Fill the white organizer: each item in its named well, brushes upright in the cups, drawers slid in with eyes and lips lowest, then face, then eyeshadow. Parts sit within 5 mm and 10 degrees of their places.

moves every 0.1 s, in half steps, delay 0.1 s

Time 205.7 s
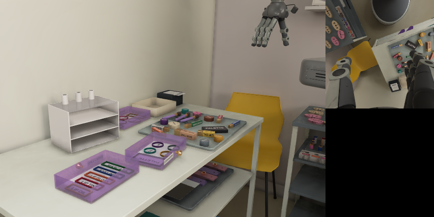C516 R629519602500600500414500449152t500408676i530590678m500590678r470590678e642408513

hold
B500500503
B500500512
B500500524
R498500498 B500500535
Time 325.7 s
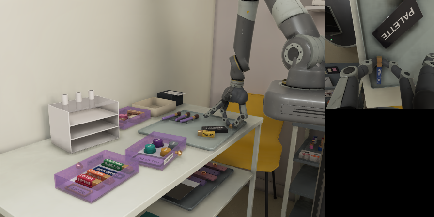C516 R583611581495600503422494562010t500481676i530618663m500514678r470622660e590448547

R497452496500498500500t500514495i500493505m500480492r500492506
R482444479498492500500t500513495i500493505r500492506
R461446458498486500500i500493505r500492506
R439458437498478502500i500493505m500480491r500492505
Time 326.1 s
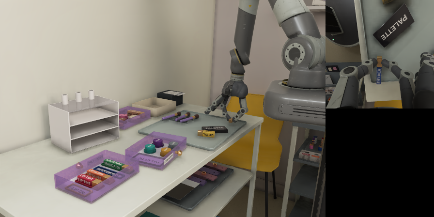C516 R579600577495600503419494558009t500482675i530610668m500514678r470612667e589440535

R421470418496472503500r500492505
R414480411496470501500i500498501r500492505
R411488407496466501500i500501499r500492505
R411490405494464501500
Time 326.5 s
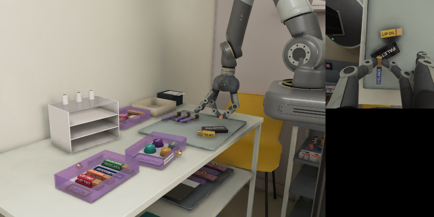C516 R563595561493600500409494541009t500482675i530605672m500514678r470604672e586436522

R413490407494462501500
R411492407494460503500
R411492407492458503500
R409490408492458501500
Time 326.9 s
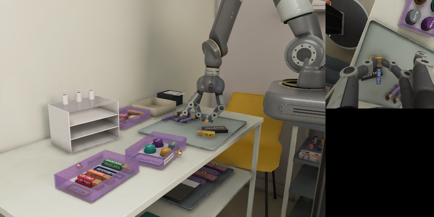C516 R543593540494600494401494512009t500482675i530603673m500514678r470599675e580436514

R409492408494458501500e464510467
R411492407494458501500
R411492407494456499500
R410490410494456499500
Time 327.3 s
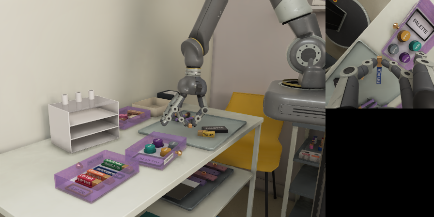C516 R523591519497599489402495480009t500482675i530603673m500514678r470599675e572439507

R409492408494458499500
R411492405494460499500
R411492407494460499500
R409492408494460499500
